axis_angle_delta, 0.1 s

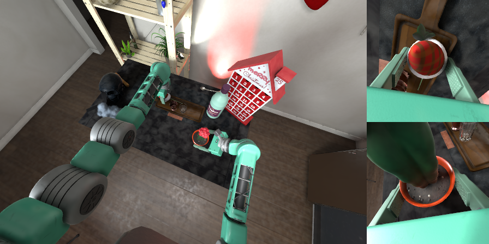R 435 2 1012, 5 82 -57, 100 -6 -1, 87. L 627 307 954, -1 3 -100, 100 10 0, 72. Base. Head 23 69. Camera 252 21 1673, 33 14 -93, 38 -92 0

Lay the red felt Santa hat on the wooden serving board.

right position: 0.0 0.0 0.0; rotation: -0.06 -0.99 -0.15 0.1; gripper: 8.4
left position: 0.0 0.0 -0.6; rotation: 0.73 0.35 -0.59 0.1; gripper: 6.6
